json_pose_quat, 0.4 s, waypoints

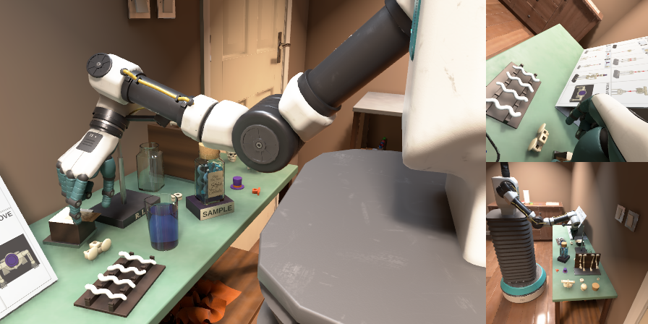R 561 -206 87, 10 0 -100, 7 100 0, 37, tips 15 11 124, 15 82 125, 6 44 75, -10 40 66, -21 39 60. Base. Camera 88 331 427, 31 -89 -34, -94 -34 2
{"arm": {"position": [0.561, -0.206, 0.087], "rotation": [0.049, 0.036, 0.998, 0.000], "gripper": 0.037, "thumb": [0.015, 0.011, 0.124], "index": [0.015, 0.082, 0.125], "middle": [0.006, 0.044, 0.075], "ring": [-0.010, 0.040, 0.066], "little": [-0.021, 0.039, 0.060]}, "base": [0.000, 0.000, 0.000]}

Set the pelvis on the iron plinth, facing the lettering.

{"arm": {"position": [0.554, -0.194, 0.024], "rotation": [0.049, 0.053, 0.996, -0.044], "index": [0.015, 0.083, 0.125]}}
